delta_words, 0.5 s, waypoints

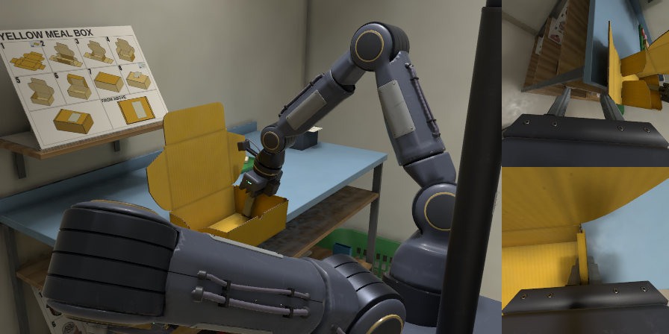R 0 502 1182, -30 93 22, 59 0 80, 9. L -150 514 801, -14 61 78, 43 -67 60, 55. Base. Camera 1346, 0 31 95, 100 -1 0

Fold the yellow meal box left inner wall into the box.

R right 2 down 10 near 1 ccw 1 close 9 L right 13 up 80 away 50 tipnear 4 cw 4 tipright 3 open 1 B500500500
